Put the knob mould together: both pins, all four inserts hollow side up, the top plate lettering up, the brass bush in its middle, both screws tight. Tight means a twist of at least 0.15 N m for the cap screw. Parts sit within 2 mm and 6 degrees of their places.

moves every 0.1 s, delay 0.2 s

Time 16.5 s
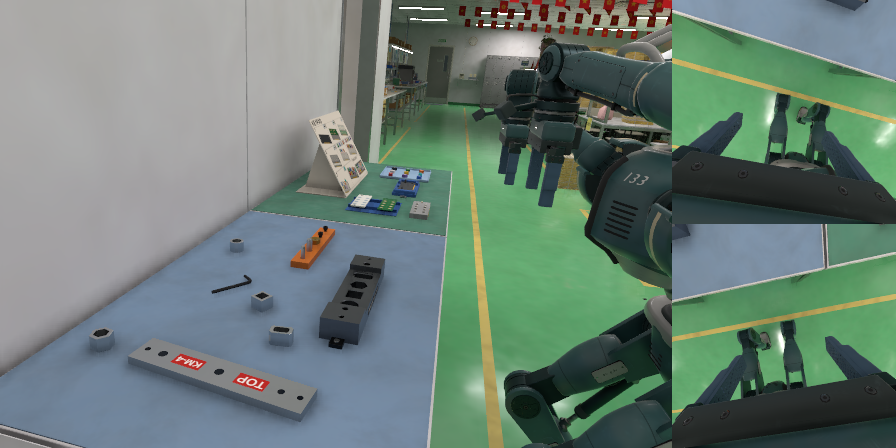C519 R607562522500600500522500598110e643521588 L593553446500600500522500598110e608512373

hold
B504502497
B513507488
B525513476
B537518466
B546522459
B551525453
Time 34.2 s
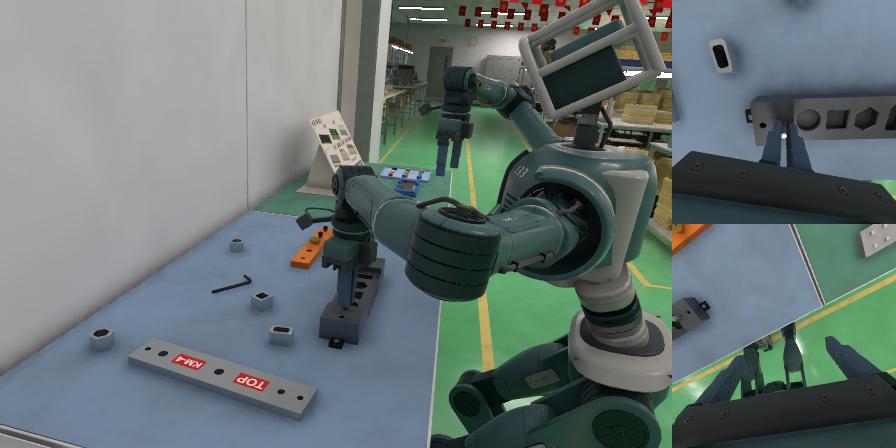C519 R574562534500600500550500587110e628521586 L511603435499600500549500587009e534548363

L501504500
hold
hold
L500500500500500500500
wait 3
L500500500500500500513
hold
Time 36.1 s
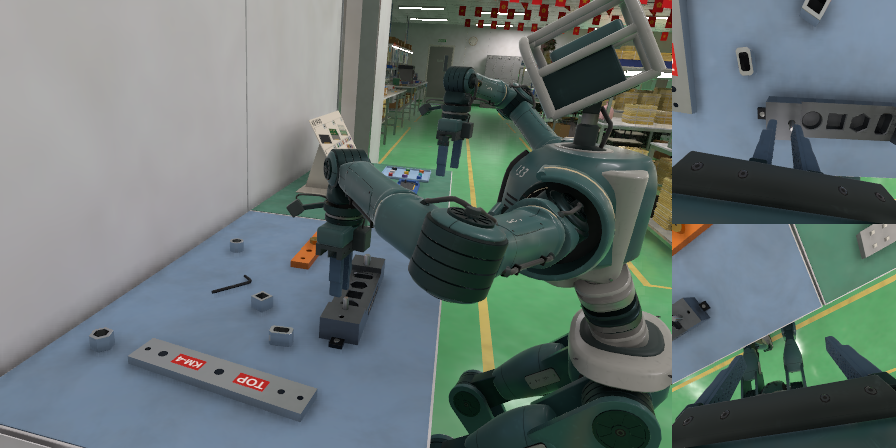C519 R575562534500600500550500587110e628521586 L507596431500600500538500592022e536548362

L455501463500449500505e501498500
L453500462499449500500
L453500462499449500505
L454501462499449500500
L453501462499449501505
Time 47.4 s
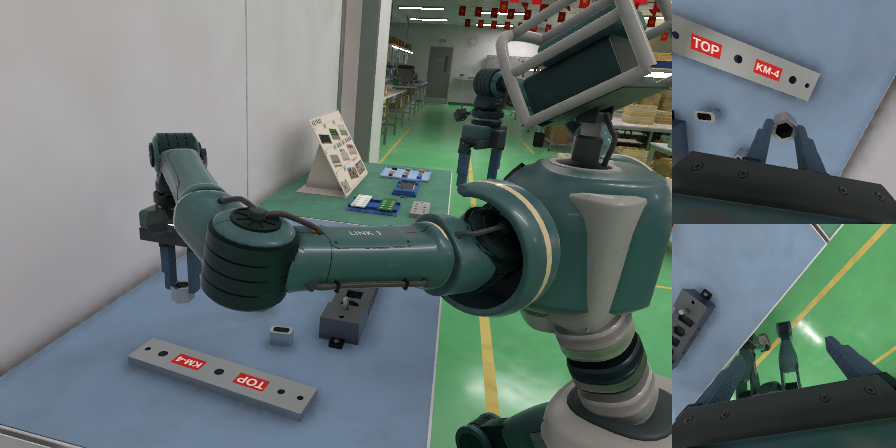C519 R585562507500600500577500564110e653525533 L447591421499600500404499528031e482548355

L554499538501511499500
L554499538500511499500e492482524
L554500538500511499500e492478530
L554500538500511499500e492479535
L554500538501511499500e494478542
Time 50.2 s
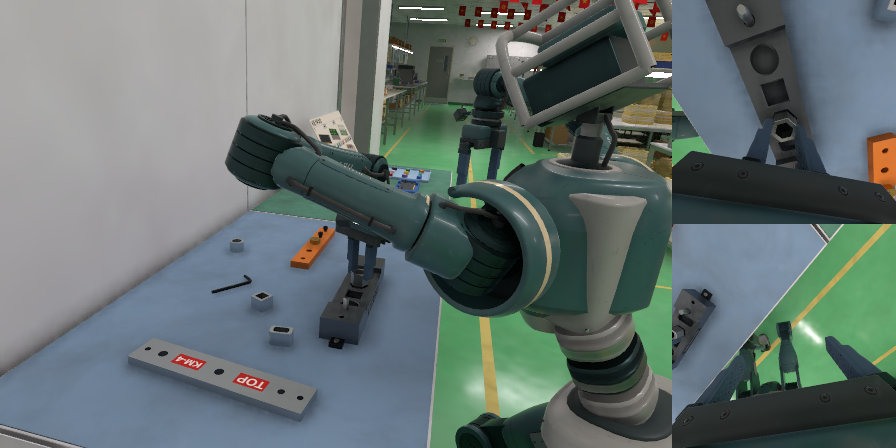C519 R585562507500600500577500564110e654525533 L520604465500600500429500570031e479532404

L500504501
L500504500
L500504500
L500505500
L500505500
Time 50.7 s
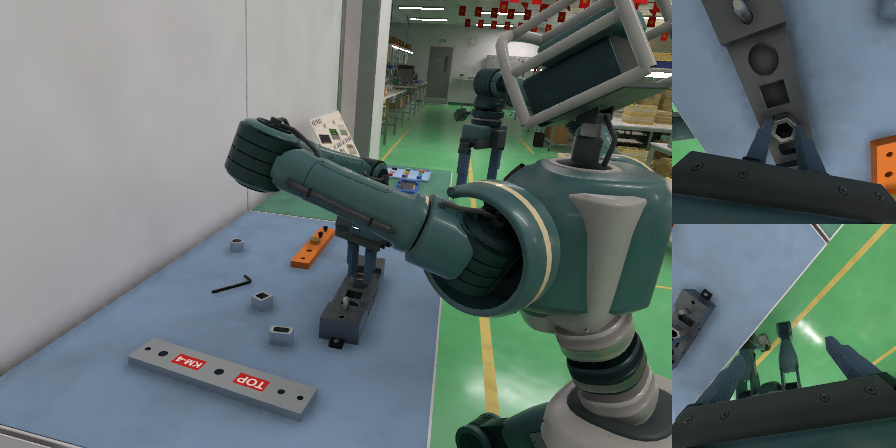C519 R585562507500600500577500564110e654525533 L520606465500600500429500570031e478533405

L501504500
L500503500
L500504500
hold
hold
L500500500500500500500
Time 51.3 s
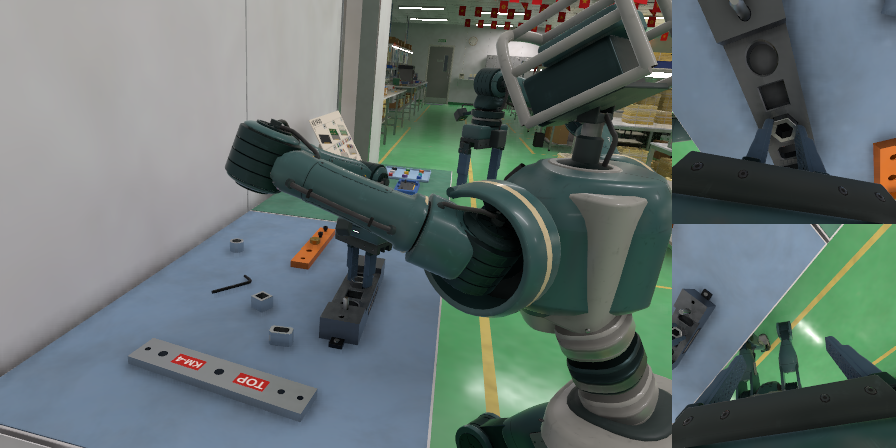C519 R585562507500600500577500564110e654525533 L520608465500600500429500570031e478534405

hold
hold
hold
L500500500500500500512
hold
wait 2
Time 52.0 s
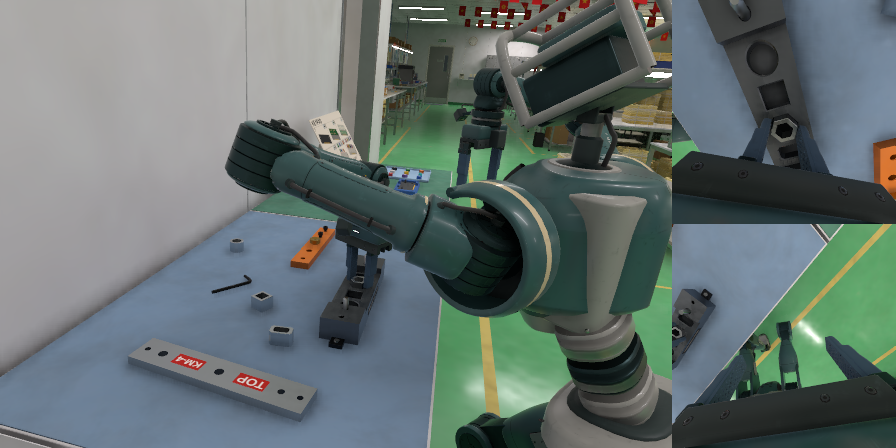C519 R585562507500600500577500564110e654525533 L520608465499600499429500570040e478533405

L500496500
L500487500501500499500
L496478500
L489474500
L480476500500502500503
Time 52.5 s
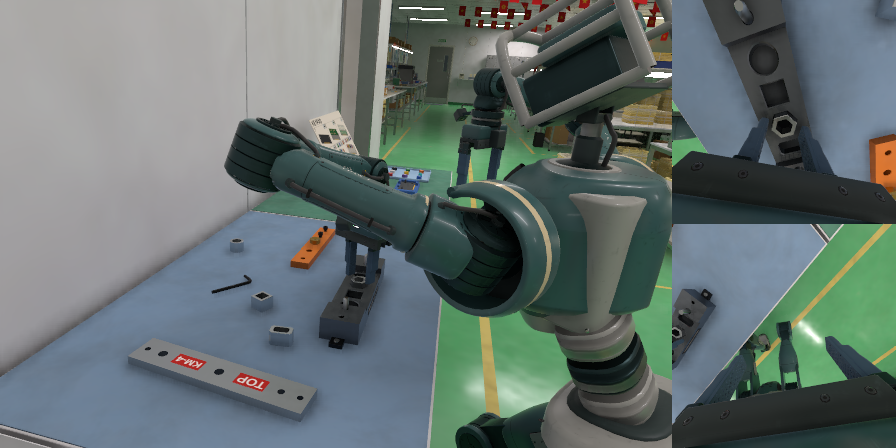C519 R585562507500600500577500564110e654525533 L520604465500600500429500570043e478533404

L471485499499506500500
L461494499499510500500
L451499499500511500500
L444500498500511501500e497508483
L441501498500511501500e498507488
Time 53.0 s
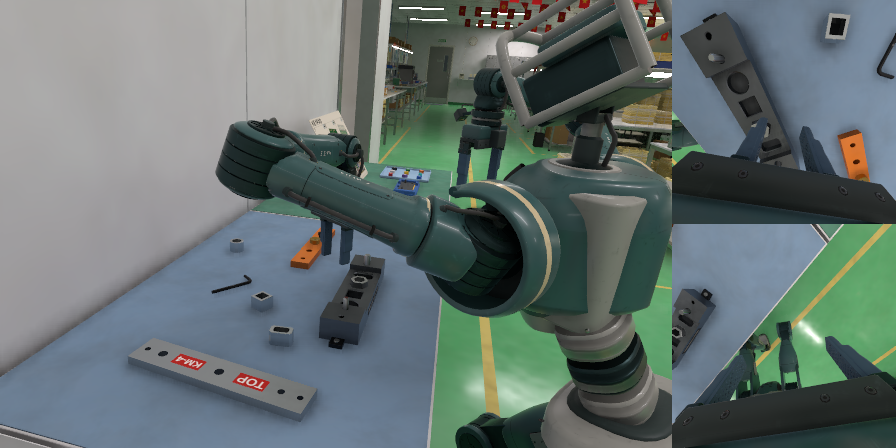C519 R585562507500600500577500564110e654525533 L504595465501600500437500578046e477533396

L441500498500511500504e498508493
L441501498500511500500e498508498
L440501499500512501504e498506503
L440501499499512501500
L440500499500511501500
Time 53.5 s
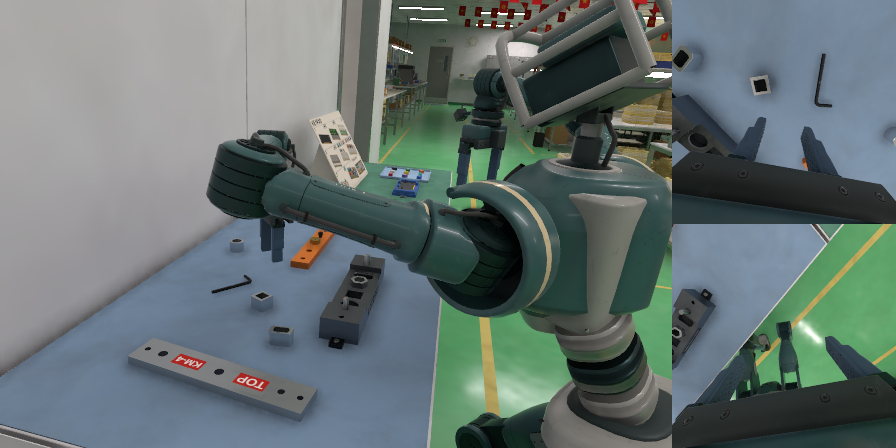C519 R585562507500600500577500564110e654525533 L471595466501600500455500589051e476538390

L441500499500511501500
L444500499500511501500
L451500500500510501500
L460500500500508501503
L471500501500506501500
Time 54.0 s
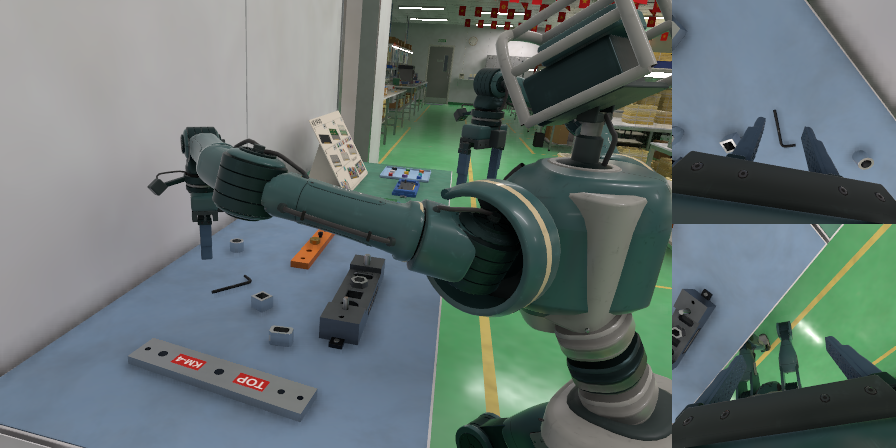C519 R585562507500600500577500564110e654525533 L439595467501600500474500597051e475541399

L482500501500504501500
hold
hold
L500499501
hold
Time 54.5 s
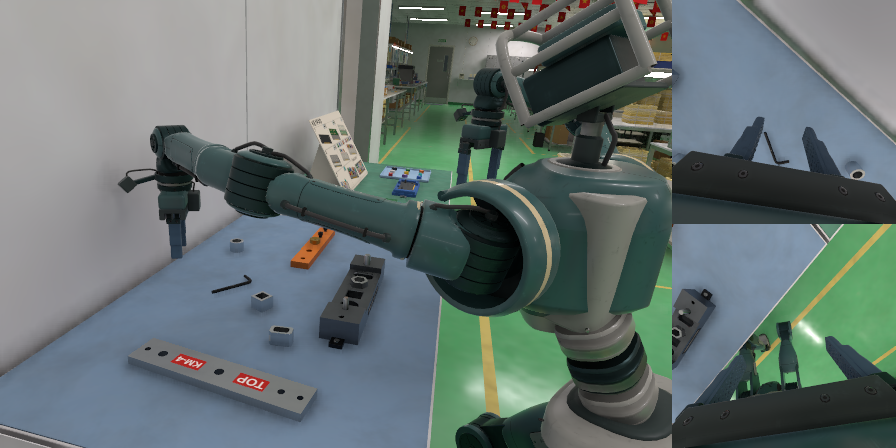C519 R585562507500600500577500564110e654525533 L428596467501600500482500598054e476544409

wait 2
B500499500
B502496501
B506491503
B509485505
B511479507
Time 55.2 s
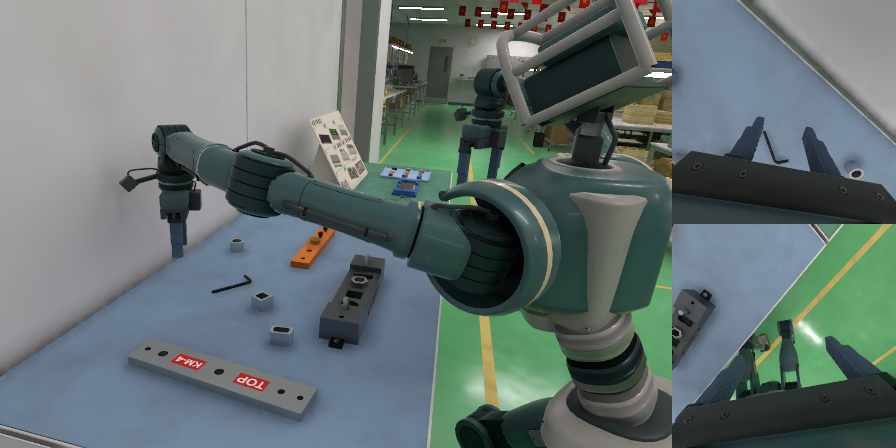C519 R585562508500600500577500564110e654525534 L428595468500600500482500598054e477544410

B514475508
B516472509
B518469510
B519467511
B519465511
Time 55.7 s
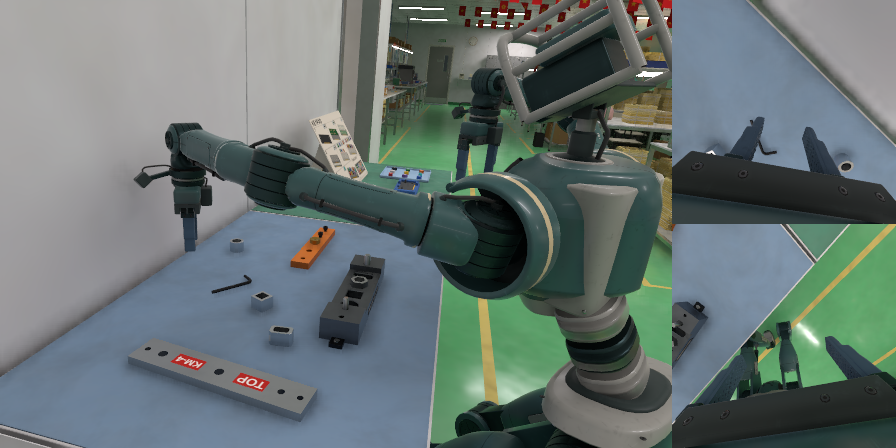C519 R587562521500600500575500567110e655525548 L432595477500600500479500598054e481544419

B519465511
B519466511
B519468511
B518470510
B515473509
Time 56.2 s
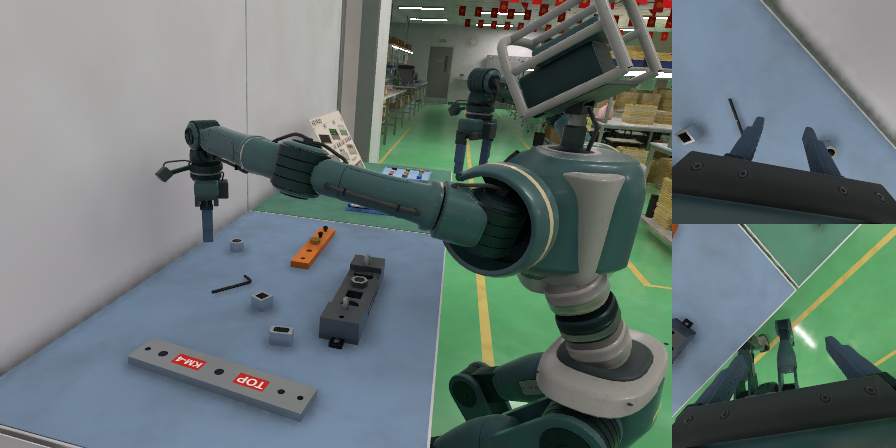C519 R590562541500600500572500570110e657525571 L437595490500600500475500597054e489544435

B513476508
B510481506
B508487504
B505492503
hold
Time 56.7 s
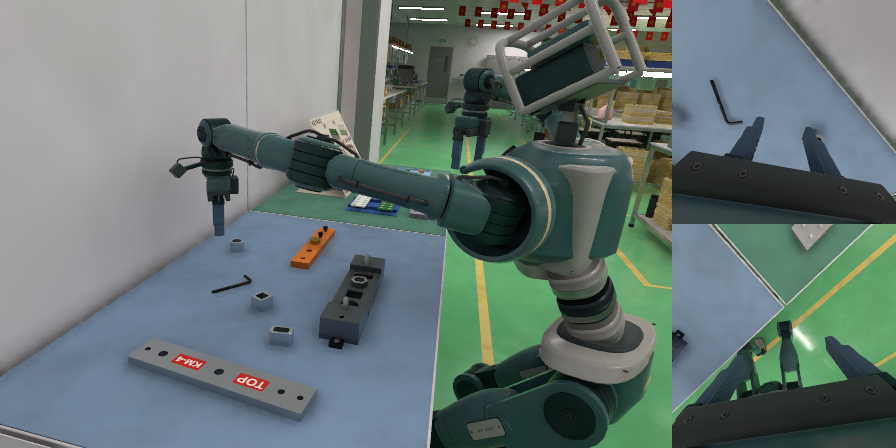C519 R592562555500600500570500572110e657525588 L440595500500600500472500596054e494544447

hold
B500499500
B501498500
B502497501
B502496501
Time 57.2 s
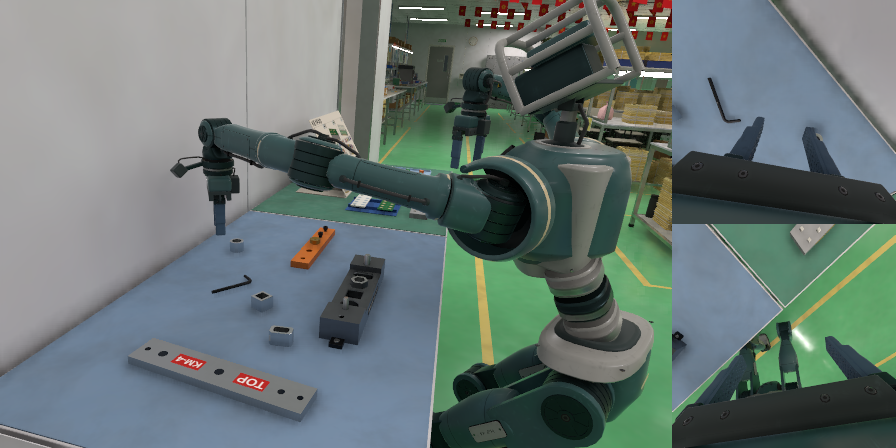C519 R592562557500600500569500572110e657525591 L440595500500600500471500596054e495544448

B502495501
B503495502
B504494502
B504493502
B504493502
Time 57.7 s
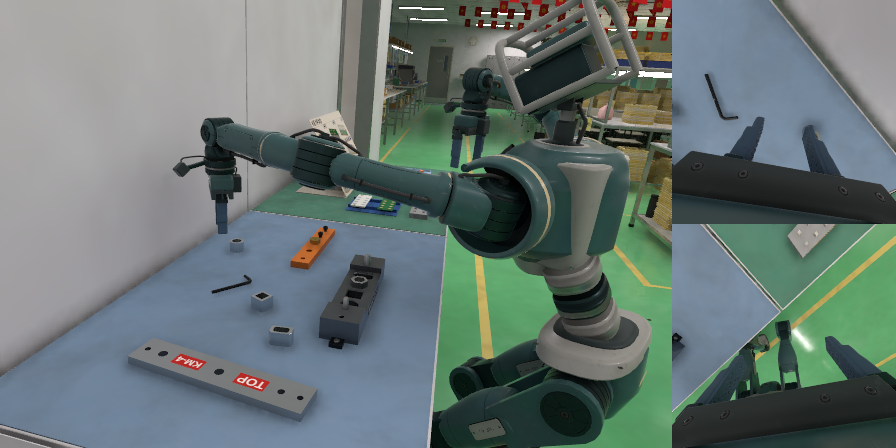C519 R592562560500600500569500573110e657525594 L441595503500600500471500596054e496544451

B504493503
B504492503
B504492503
B505492502
B505491502
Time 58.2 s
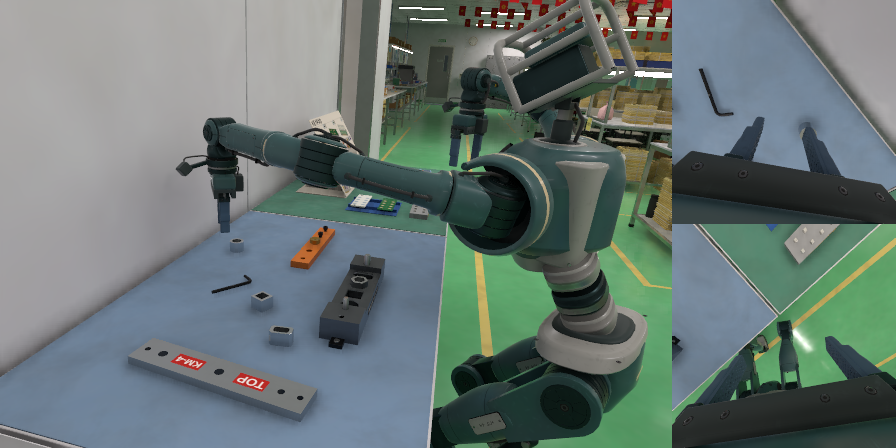C519 R592562564500600500568500573110e657525598 L442595505500600500470500595054e497544453

B505491503
B505491503
B505491503
B505491503
B505491503
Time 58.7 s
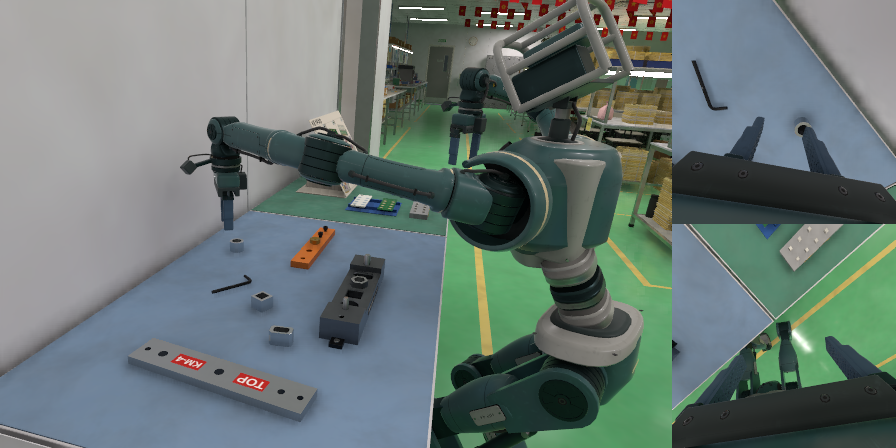C519 R593562569500600500567500574110e657525604 L443595509500600500469500595054e498544458

B505491503
B505491503
B505491503
B504492503
B504493502
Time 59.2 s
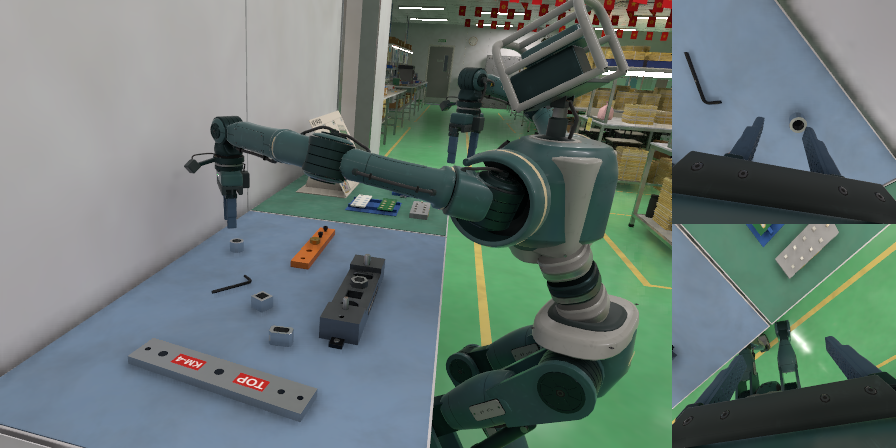C519 R593562574500600500567500575110e657525610 L444595512500600500468500595054e500544462

B504493502
B504493502
B503494502
B503495502
B503495502
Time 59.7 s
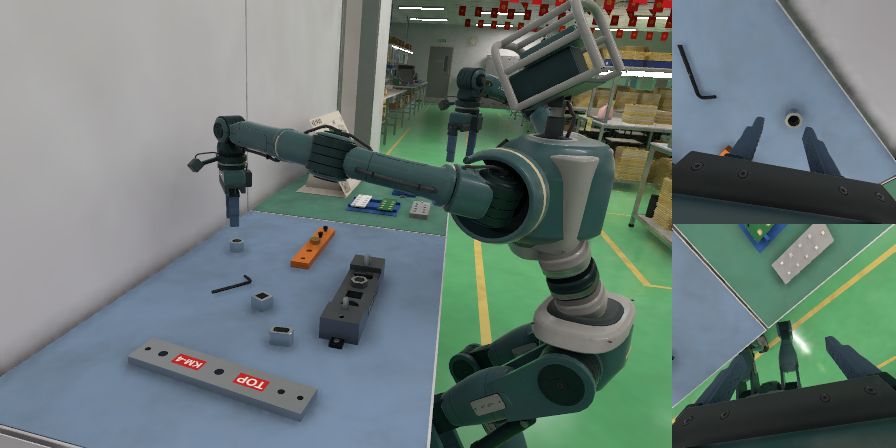C519 R593562579500600500566500575110e657525615 L445595515500600500467500594054e501544465

B502496501
B502497501
B501498501
B501498501
hold
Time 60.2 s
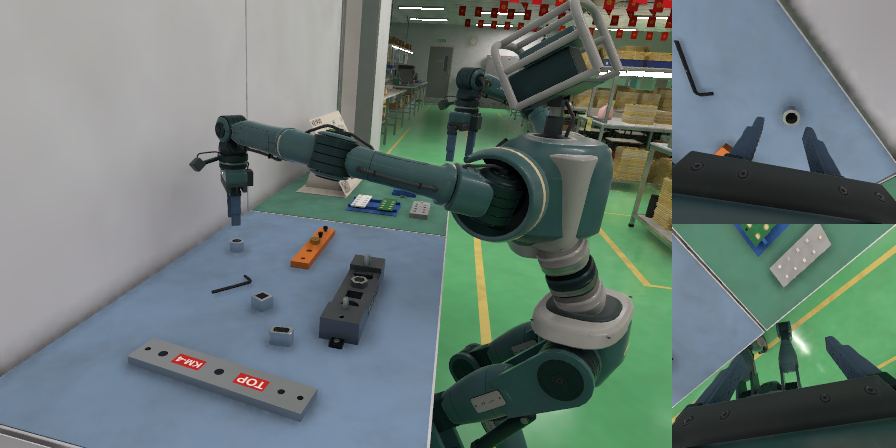C519 R593562581500600500565500576110e657525618 L445595517500600500467500594054e502544467

hold
hold
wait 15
L500503505
L501507510
L501512511
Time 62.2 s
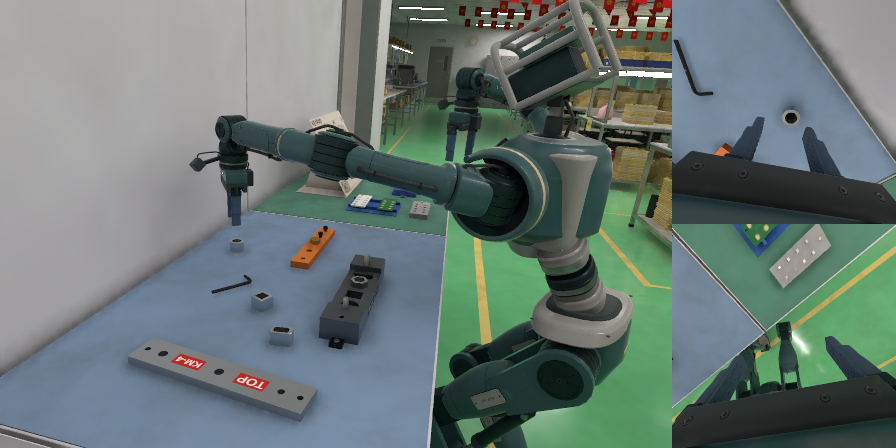C519 R593562581500600500565500576110e657525619 L445595517500600500466500594054e502544468

L501516508
L500520504
L500520501
L500520500
L500518500
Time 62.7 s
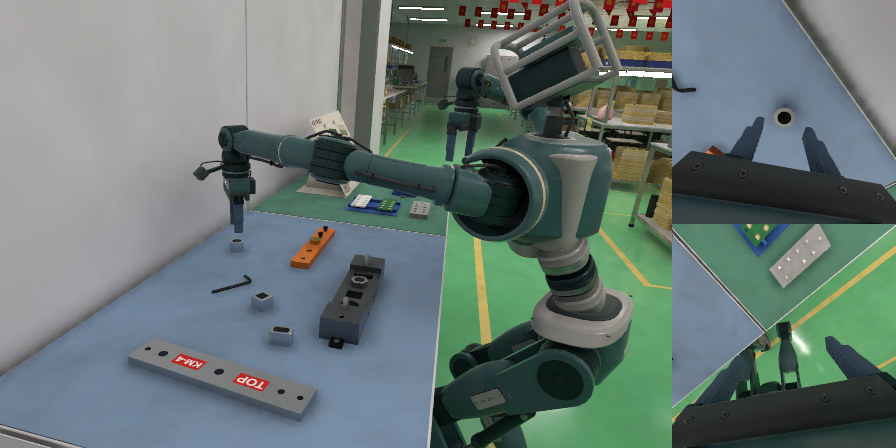C519 R593562581500600500565500576110e657525619 L446604521500600500466500594054e502548471

L500514500
L500509500500500500460
L500506500500500500460
L500503500500500500460
L500500500500500500460
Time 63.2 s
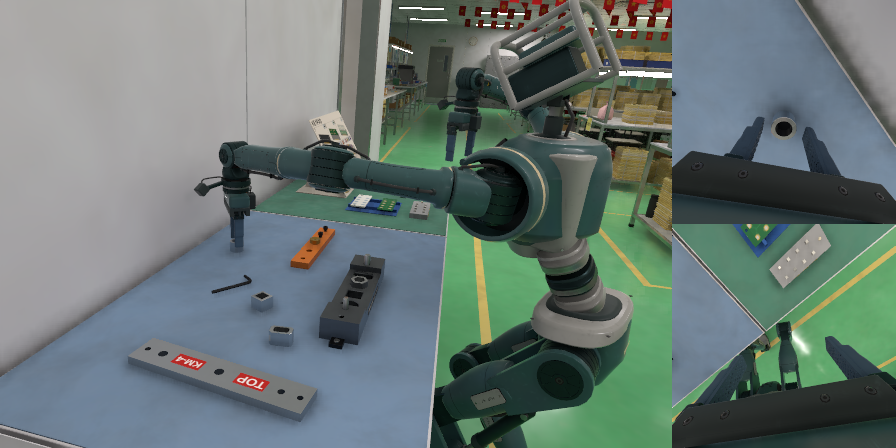C519 R593562581500600500565500576110e657525619 L446611521501600500466500594054e501551471

L500500500500500500464
hold
hold
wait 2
L500487499
L501474499
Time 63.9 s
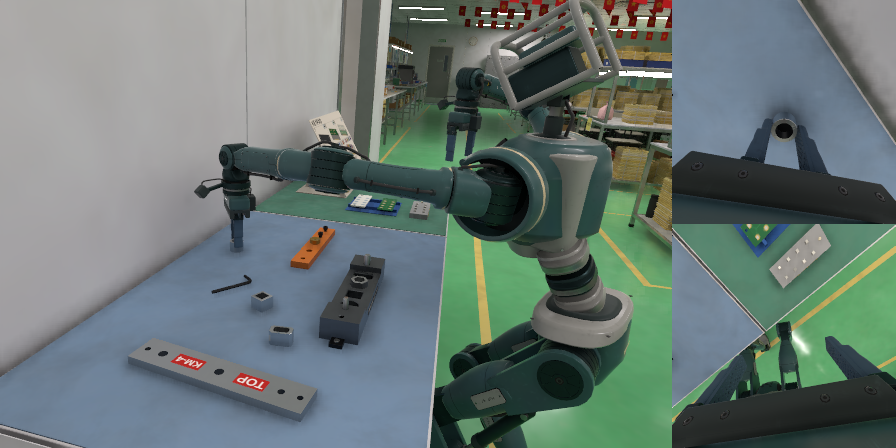C519 R593562581500600500565500576110e657525619 L446612521501600500466500594033e501551471

L503468497
L506469494
L511472489
L515476485500499500500
L519483481500496500500
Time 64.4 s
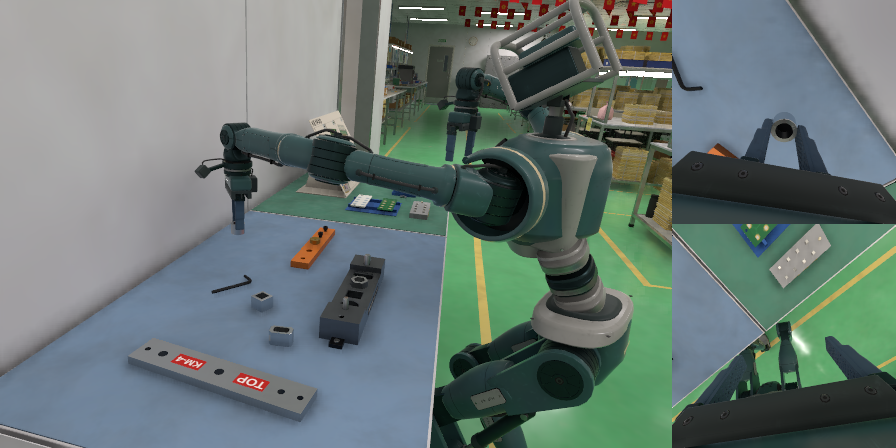C519 R593562581500600500565500576110e657525619 L448598519500600500466500594033e502546468

L523489477500491500500
L530494469500484500500e510495451
L536498462500480499500e514499446
L541500457500480499500e519507442
L544500455500481499500e523513443
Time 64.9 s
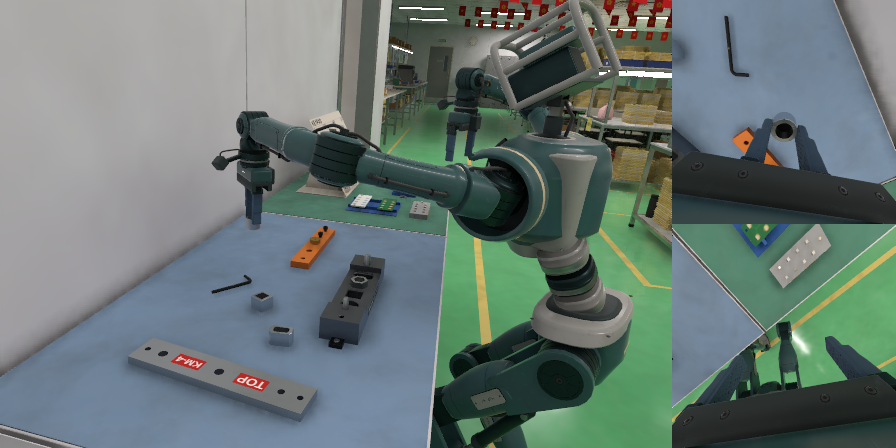C519 R593562581500600500565500576110e657525619 L462591502499600500447500585033e505541440

L545500454500482499500e527518446
L545500454500483499500
L545500455500483499500
L544500454500483499500
L544500454500483499500
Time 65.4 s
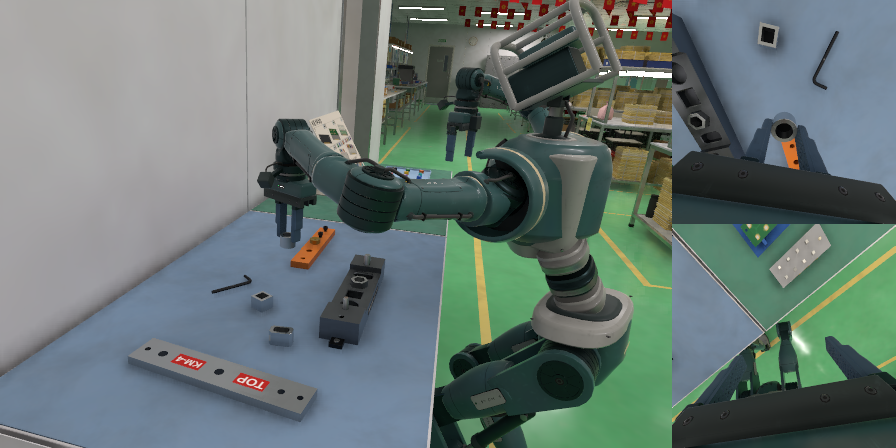C519 R593562581500600500565500576110e657525619 L483591478499600500424499564033e516549415

L544500455499482499500
L540500458499482499500
L535500463500483499500e543518479
L527502471500487499500e538508483
L520506479499492499500e531504488
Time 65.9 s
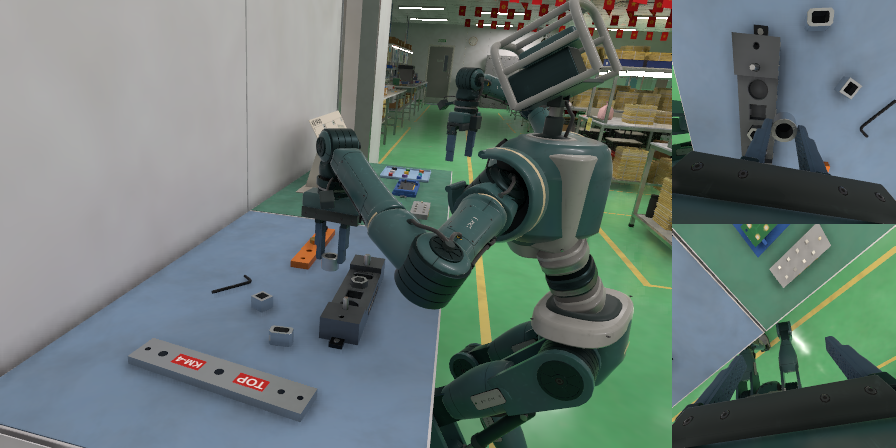C519 R593562581500600500565500576110e657525619 L505591454499600501407499536033e538568396

L514514485499496499500e527502491
L510521489e526498492
L506522493e522494493
L502518497e515490495
L500511499e508490497
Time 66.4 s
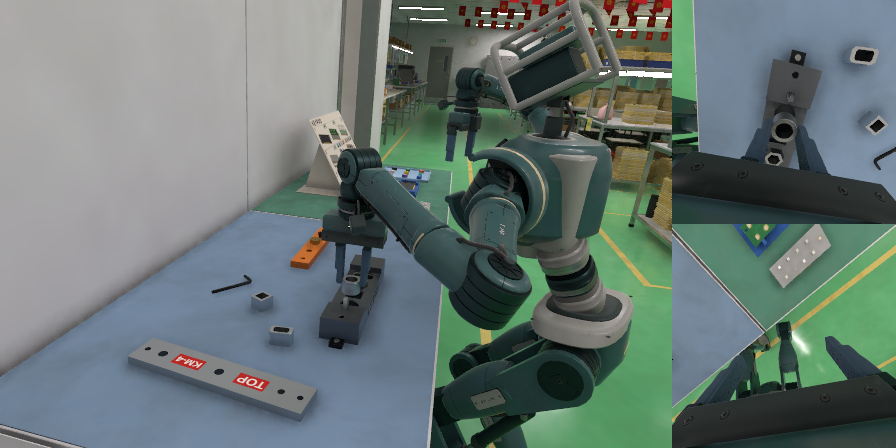C519 R593562581500600500565500576110e657525619 L514599444500600500403500526033e556570388

Le504492498
hold
Le501494499
L500500500
hold
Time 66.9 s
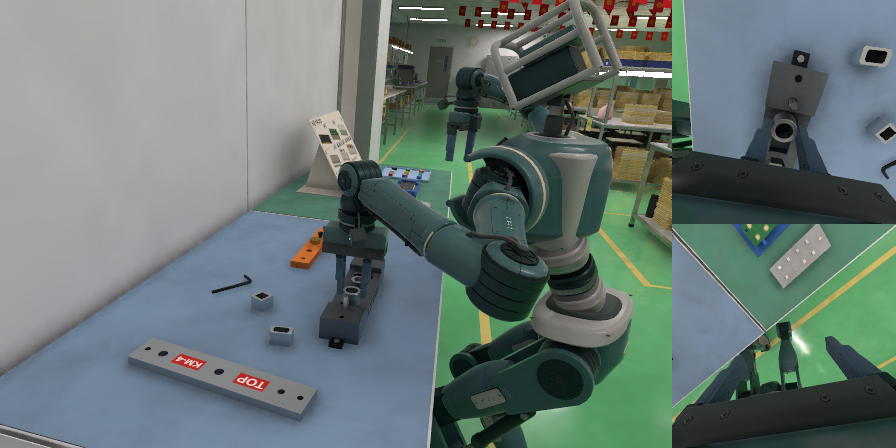C519 R593562581500600500565500576110e657524619 L514603443500600500403500526033e560566386

hold
L500500501
L499501502e498495500
L499502502e500492499
L499502503e498494500
L499502502e500494499
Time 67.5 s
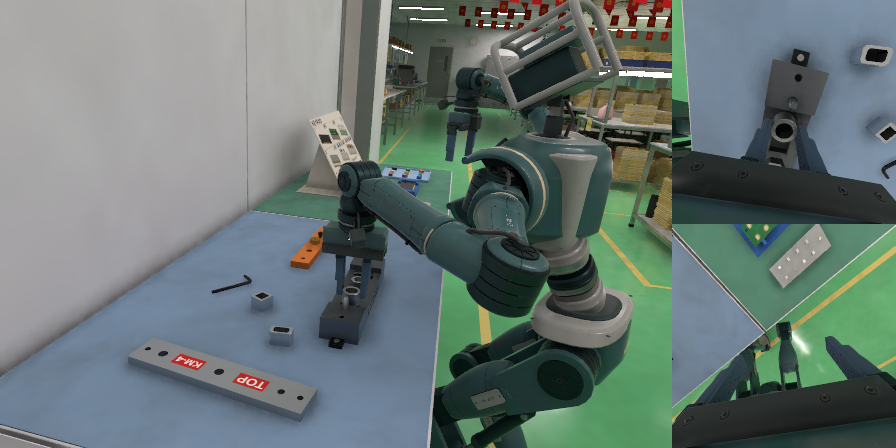C519 R593562581500600500565500576110e657525619 L514603444500600500403500526033e560564386

L499503501e499498500
L500504500e502499499
L500504500
L500504500
L500505500
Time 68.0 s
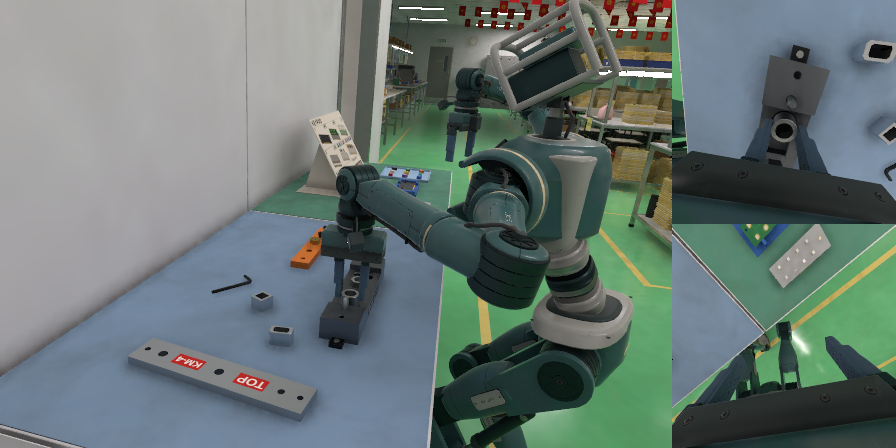C519 R593562581500600500565500576110e657525619 L513605444500600500403500526033e560562386

L500504500
L500504500
L500504500
L500504500
L500504500
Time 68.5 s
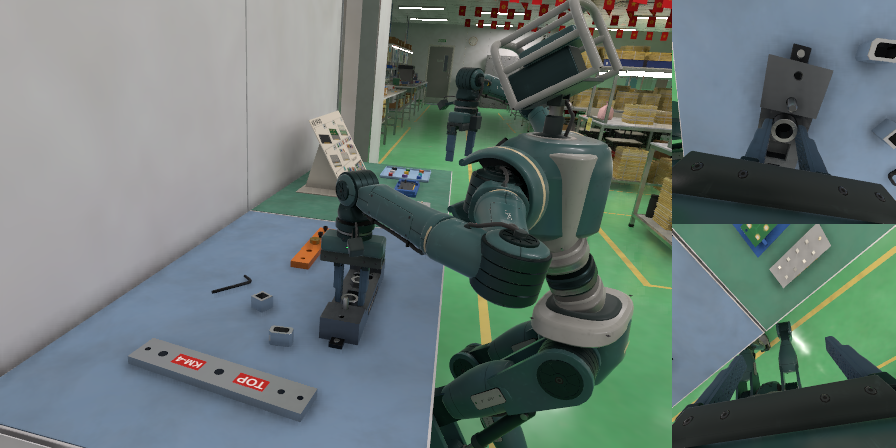C519 R593562581500600500565500576110e657525619 L513608444500600500403500526033e560561386

hold
hold
L500500500
hold
hold
hold
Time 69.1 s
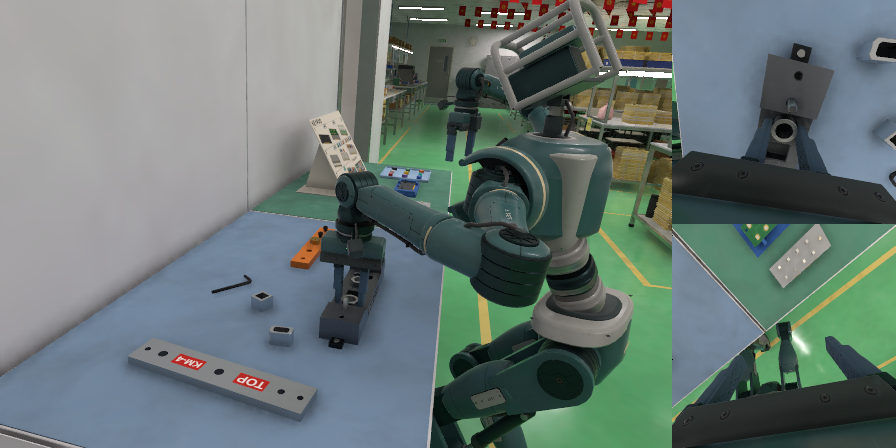C519 R593562581500600500565500576110e657525619 L513608444500600500403500526033e560561386

L500501500500500500513
hold
hold
hold
L500495500
L499485501
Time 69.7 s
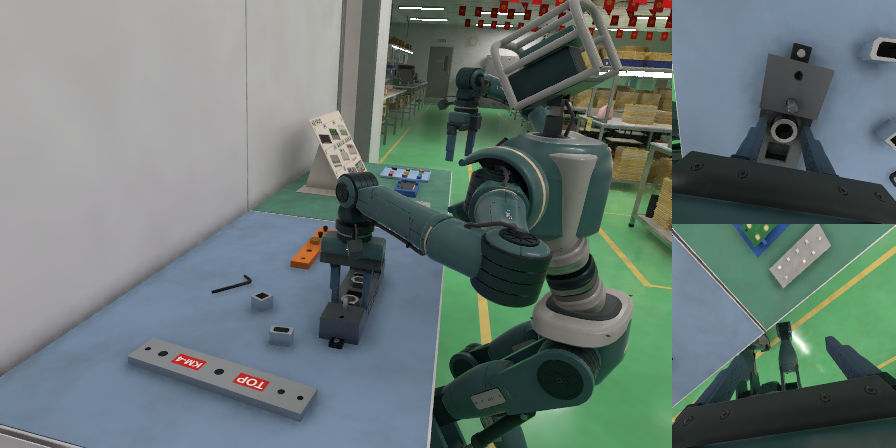C519 R593562581500600500565500576110e657525619 L513608444500600500403500526046e560561386

L497477503
L491473506e483491503
L482476511500502500500
L473485518500509500500
L464493523500514500500
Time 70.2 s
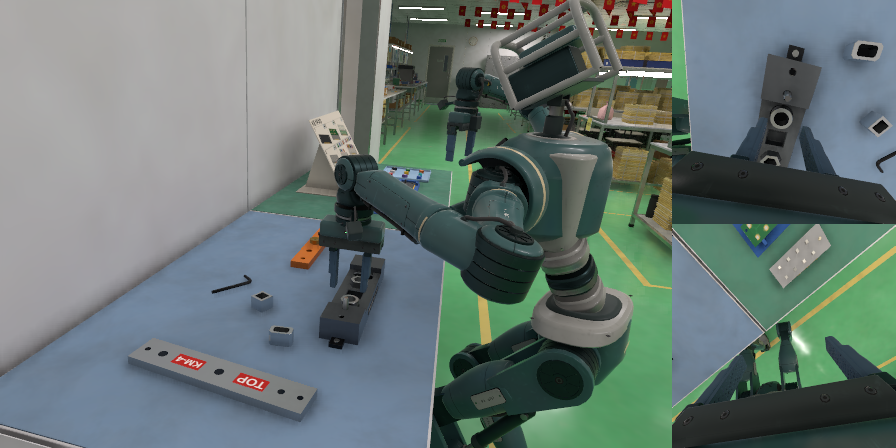C519 R593562581500600500565500576110e657525619 L512599446500600500403500526046e556559387

L456498528499516500500
L451500532500516500503
L449501533500516501500
L448501533500516501500
L448500533500516501500
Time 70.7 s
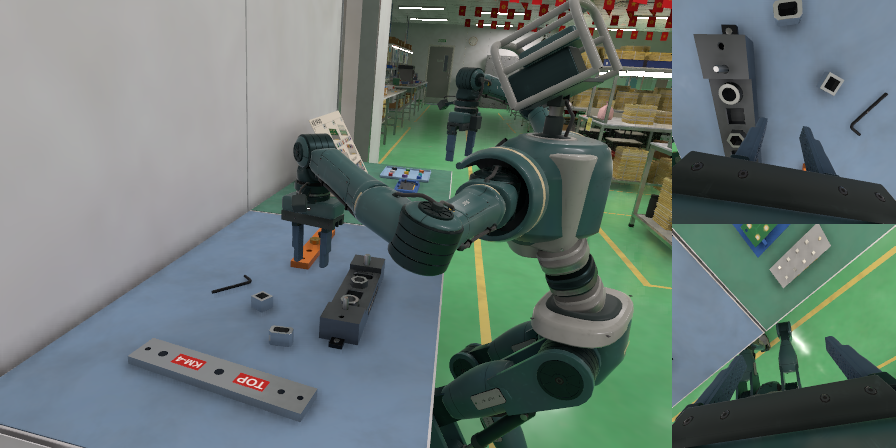C519 R593562581500600500565500576110e657525619 L491595461501600500412501548049e532557399

Re500499500 L450500531500515501500e465497541
L456500528500513501500
L464499523500511501500
L474501516500508501500
L483500509500505501500
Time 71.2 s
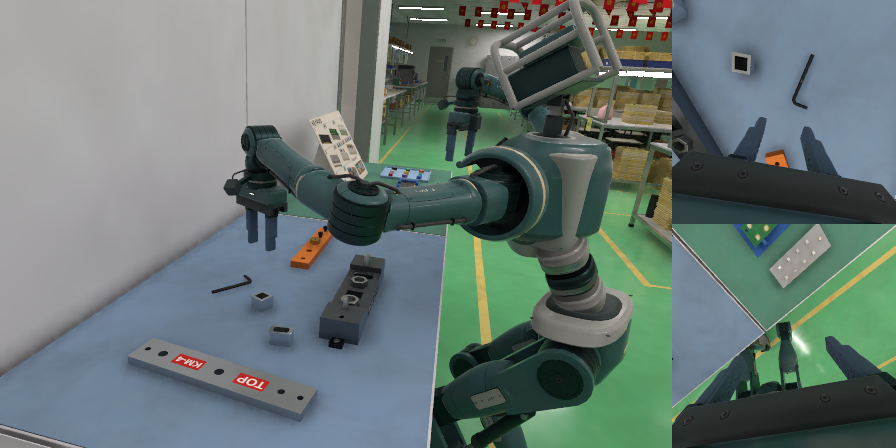C519 R593562581500600500565500576110e657524619 L465595479501600500430500571049e511556422

hold
hold
L500500499500500501500
hold
B499500503
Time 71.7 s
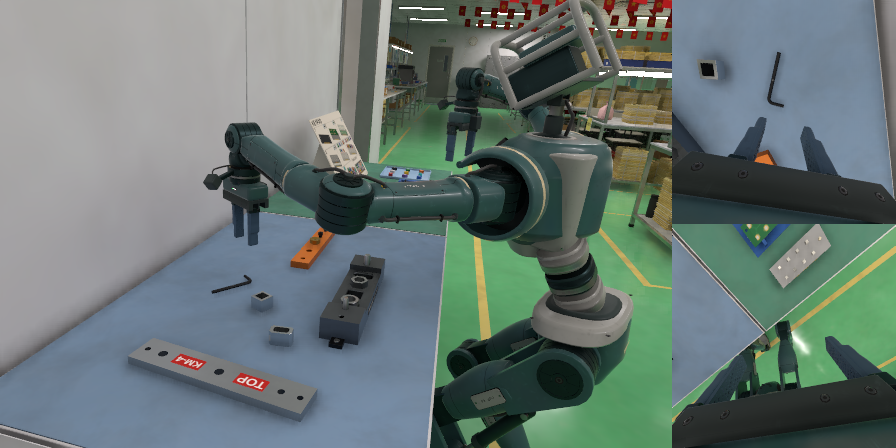C519 R593562581500600500565500576110e657524619 L458595485500600500436500577049e507556430

B495498516
L500500500 B489496534
B484495547
B483494551
B485495544
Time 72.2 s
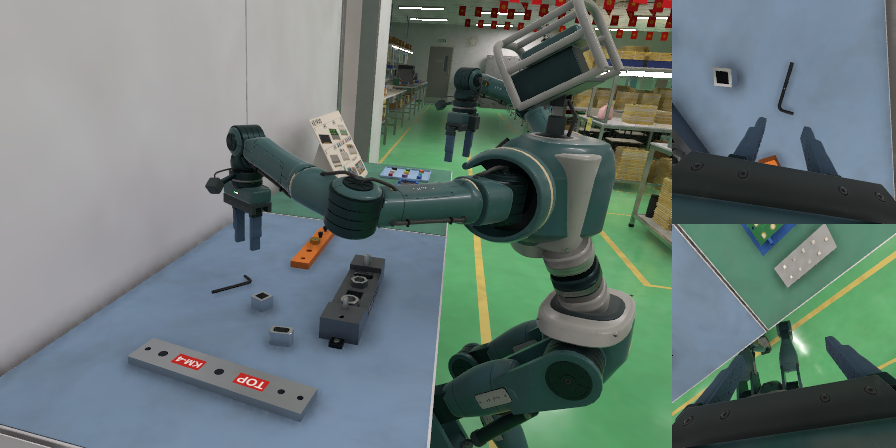C519 R591562579500600500561500579110e653524619 L461595475500600500432500574049e513556423

B490497529
hold
hold
hold
hold
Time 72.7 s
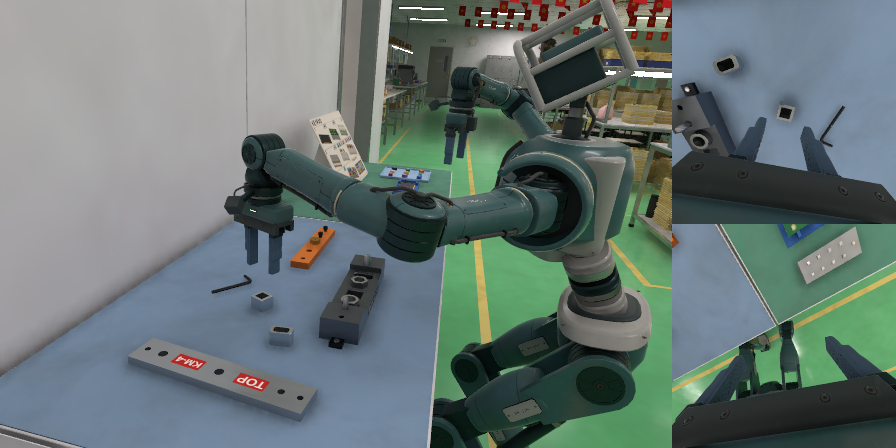C519 R587562571500600500550500586110e643524619 L472595451500600500423500564049e531556406

hold
hold
L500505500
L500510500
L500515499
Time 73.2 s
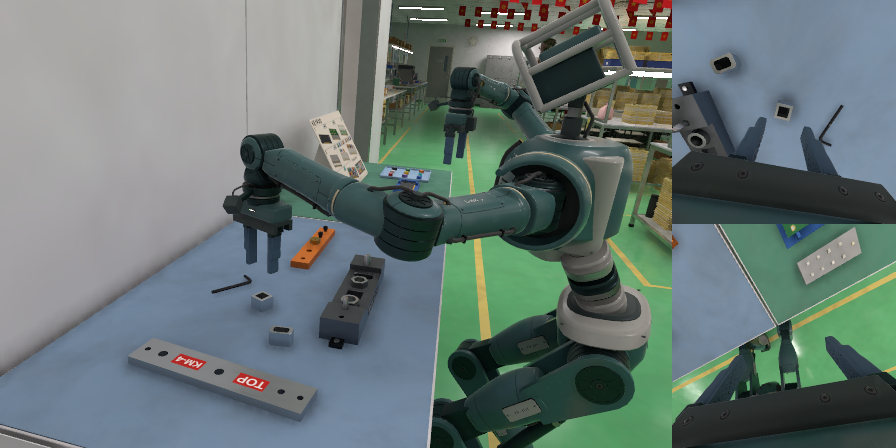C519 R587562571500600500551500586110e643524620 L471595452500600500423500564049e530556407

L500519499500501500500
L501521500
L501521500500501500500
L500519499
L500516499
